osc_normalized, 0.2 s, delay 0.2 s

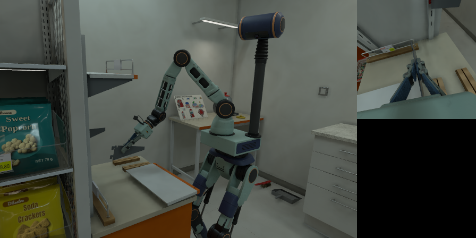R 530 -246 160, 78 0 -63, 0 -100 0, 2. Base. Camera 972 886 585, -57 -80 -20, -82 57 3

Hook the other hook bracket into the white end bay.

[0.101, 0.248, 0.089, -0.008, 0.051, 0.011, 1.00, 0.000, 0.000, 0.000]
